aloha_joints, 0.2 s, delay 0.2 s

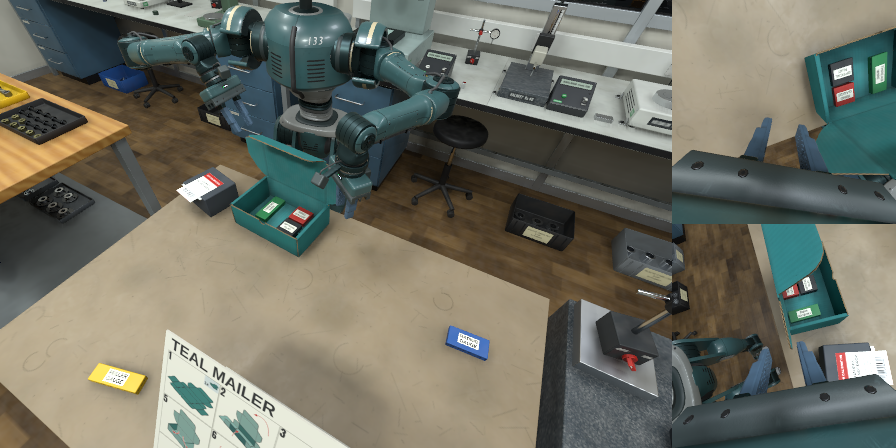R joints 84 55 -71 133 -84 71 5, 350 -84 230, 14 51 -85, 96 -29 -2, 36. L joints 93 44 -87 76 -84 96 -14, 541 277 188, -5 -7 -100, -72 -69 8, 34. Torso joints 436. Base. Camera 1072 399 719, -65 -17 -74, -29 96 3
[1.629, 0.770, -1.522, 1.318, -1.469, 1.671, -0.244, 0.31, 1.471, 0.960, -1.242, 2.321, -1.472, 1.234, 0.093, 0.33, 0.436, 0.000, 0.000, 0.000]

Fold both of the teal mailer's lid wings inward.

[1.629, 1.006, -1.416, 1.465, -1.262, 1.633, -0.918, 0.31, 1.474, 0.959, -1.239, 2.317, -1.465, 1.238, 0.092, 0.33, 0.434, 0.000, 0.000, 0.000]
